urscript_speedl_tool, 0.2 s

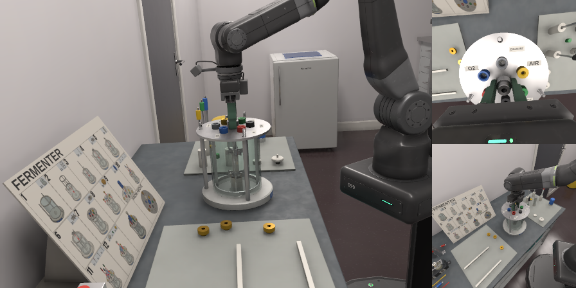R 22 297 1032, 0 100 0, 7 0 100, 32. Base. Camera 512, -3 32 95, 100 8 0

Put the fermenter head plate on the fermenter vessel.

speedl(in_tool([-0.003, -0.002, 0.021, 0.02, 0.03, 0.00]), a=5)
rq_move(154)
set_base([0.000, 0.000, 0.00])
